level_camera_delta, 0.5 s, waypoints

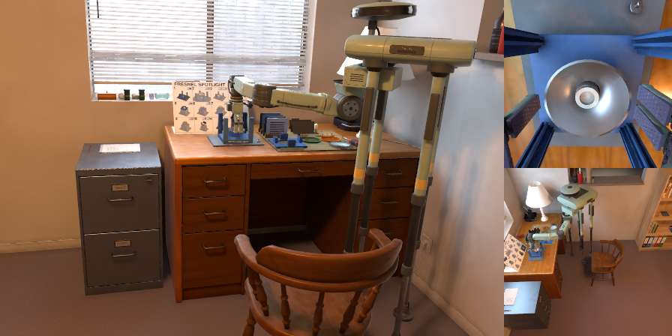R -61 512 2226, 0 100 0, 26 0 -96, 113. Base. Camera 576, 1 31 95, 100 -5 0

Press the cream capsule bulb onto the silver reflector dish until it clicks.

R513405507500500500500
